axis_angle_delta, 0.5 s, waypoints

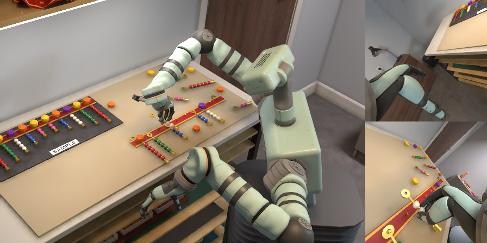R 491 -175 68, 1 -1 -100, -53 -85 0, 10, tips 13 28 104, 18 50 105, 3 51 106. L 476 374 181, 0 0 -100, -96 -29 0, 81, tips 13 10 103, 18 -89 104, 3 -90 105. Base. Camera 485 1325 1227, -3 -79 -61, -100 -3 9

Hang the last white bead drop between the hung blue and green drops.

right position: -2.4 3.9 -1.4; rotation: 0.03 0.03 -1.00 11.0; gripper: 0.0; thumb: 0.1 1.5 -0.5; index: -0.1 -1.0 -0.3; middle: 0.0 -0.6 -0.2
left position: 0.0 0.0 0.0
base: 0.0 0.0 0.0
